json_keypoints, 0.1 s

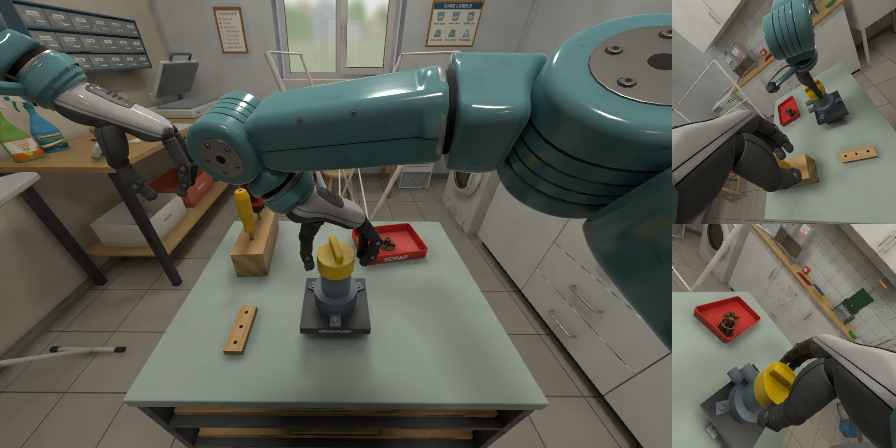R 475 -1 1021, 0 0 -100, 21 -98 0, 70, tips 15 4 125, 24 89 126, 6 89 125. L 516 251 1123, 0 0 -100, -42 91 0, 25, tips 15 -27 125, 24 -67 125, 6 -66 125. Base. Head 0 35. Camera 197 0 1283, 82 0 -57, 0 -100 0
{"right": {"points": [474.9, -1.5, 1140.8, 465.5, 42.7, 1020.8, 484.2, -45.4, 1020.7], "thumb": [15.1, 4.2, 124.6], "index": [23.8, 89.2, 125.7], "middle": [6.2, 89.3, 125.4]}, "left": {"points": [515.8, 250.6, 1242.6, 506.6, 270.9, 1122.6, 525.5, 230.4, 1122.6], "thumb": [15.1, -26.7, 124.8], "index": [23.6, -66.6, 125.5], "middle": [6.0, -66.3, 124.9]}, "base": [0.0, 0.0, 0.000], "head": [-0.001, 0.612]}

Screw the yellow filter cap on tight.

{"right": {"points": [475.9, -1.5, 1140.8, 458.3, 40.0, 1020.8, 493.4, -42.7, 1020.7], "thumb": [15.1, 3.8, 124.6], "index": [23.7, 89.1, 125.7], "middle": [6.2, 90.1, 125.4]}, "left": {"points": [515.8, 250.6, 1242.6, 506.6, 271.0, 1122.6, 525.6, 230.3, 1122.6], "thumb": [14.9, -27.0, 124.8], "index": [23.7, -66.4, 125.5], "middle": [5.9, -66.4, 125.0]}, "base": [-0.1, -0.1, 0.000]}
